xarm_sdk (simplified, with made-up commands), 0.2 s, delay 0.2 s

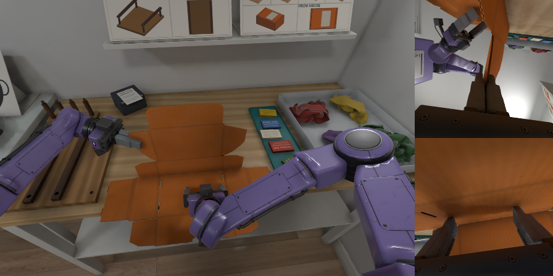R 443 -38 841, 75 -1 -66, 1 100 0, 94. L 543 142 982, -34 -93 -17, 94 -35 2, 7. Base. Head -7 46. Camera 128 -9 1402, 69 -9 -71, -12 -99 0
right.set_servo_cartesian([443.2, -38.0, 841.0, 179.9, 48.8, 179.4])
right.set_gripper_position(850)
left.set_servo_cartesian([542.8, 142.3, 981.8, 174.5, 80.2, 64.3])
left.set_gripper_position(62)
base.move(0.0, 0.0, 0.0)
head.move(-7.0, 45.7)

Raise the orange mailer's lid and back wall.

right.set_servo_cartesian([443.7, -39.8, 828.5, 179.6, 47.1, 179.0])
left.set_servo_cartesian([576.3, 140.6, 977.1, 240.0, 76.7, 134.6])
left.set_gripper_position(45)
head.move(-7.1, 45.7)
